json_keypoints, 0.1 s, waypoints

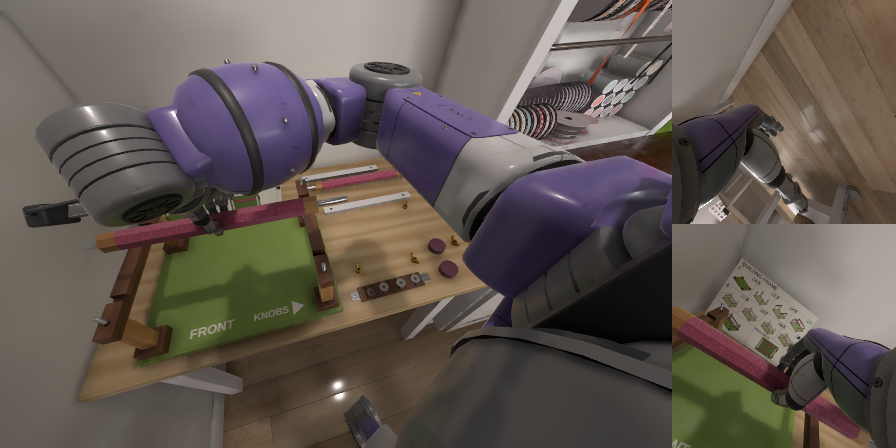R 468 -59 1036, 8 -4 -100, 90 -43 9, 26, tips 15 24 124, 23 65 126, 6 65 125, -10 43 55. L -195 246 483, -65 -65 -40, 31 -70 64, 96, tips 15 12 123, 21 -106 124, 4 -106 125, -13 -107 122. Base. Head -40 50. Camera 141 -50 1323, 49 -42 -76, -64 -76 0
{"right": {"points": [458.1, -54.4, 1155.6, 447.7, -49.2, 1034.0, 488.9, -68.9, 1038.3], "thumb": [14.6, 23.9, 124.4], "index": [23.5, 64.7, 125.6], "middle": [5.5, 64.9, 125.3], "ring": [-9.8, 43.0, 55.5]}, "left": {"points": [-117.8, 324.7, 530.8, -177.1, 205.8, 520.6, -213.4, 286.9, 446.1], "thumb": [15.1, 12.1, 123.1], "index": [21.1, -105.7, 124.2], "middle": [4.0, -106.2, 125.3], "ring": [-12.5, -106.9, 121.5]}, "base": [0.0, 0.0, 0.000], "head": [-0.700, 0.868]}

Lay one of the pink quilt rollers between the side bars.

{"right": {"points": [435.5, -21.3, 1136.6, 431.0, -19.1, 1015.7, 458.7, -33.7, 1018.5], "thumb": [16.9, 49.1, 117.1], "index": [21.9, 51.2, 121.5], "middle": [5.3, 53.1, 120.6], "ring": [-9.8, 43.0, 55.4]}, "left": {"points": [-118.6, 324.3, 531.6, -178.1, 205.5, 521.3, -214.3, 286.7, 446.8]}, "base": [-0.2, 0.1, 0.000], "head": [-0.684, 0.867]}
